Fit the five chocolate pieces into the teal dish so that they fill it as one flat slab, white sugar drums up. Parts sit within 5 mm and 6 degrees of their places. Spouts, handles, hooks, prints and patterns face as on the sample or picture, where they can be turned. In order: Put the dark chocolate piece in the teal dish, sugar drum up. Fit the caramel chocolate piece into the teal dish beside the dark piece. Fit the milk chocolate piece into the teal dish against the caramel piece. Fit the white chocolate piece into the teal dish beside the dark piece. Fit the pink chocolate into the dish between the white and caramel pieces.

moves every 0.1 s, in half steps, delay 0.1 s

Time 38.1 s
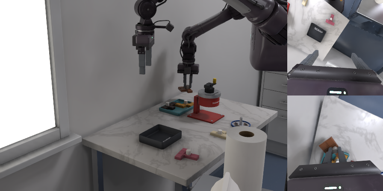C520 R559667758500600500598500482018e616556732 L501595593500600500481500402110e543509532

R492498476500462500500e482492499
R492498476500464500500e483492498
R490498475500466500500
R493500475500468500500
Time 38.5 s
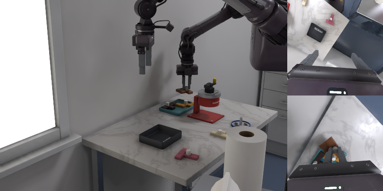C520 R557667753500600500599500511018e615555732 L501595593500600500481500402110e543509532

R492502476500470500500
R494504479500476500500
R494506479500482500500
R495508484501488502500
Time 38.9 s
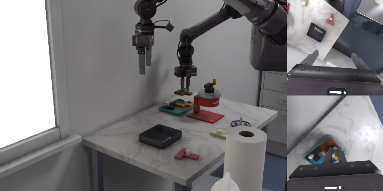C520 R555668749500600500595500531018e613555731 L501595593500600500481500402110e543509532

R496510488501492502500
R500510493
R501506494
R502502496500500500500
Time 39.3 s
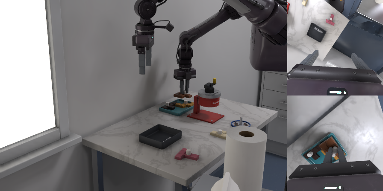C520 R554671747500600500593500536018e612556731 L501595593500600500481500402110e543509532

R502500496
hold
hold
hold
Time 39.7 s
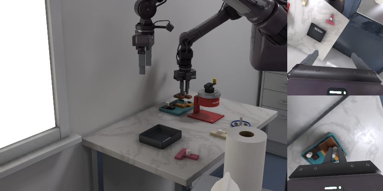C520 R554672747500600500593500536018e612556731 L501595593500600500481500402110e543509532

R502504496
R502510496
R502514496
R500518497500498500500
R500518497
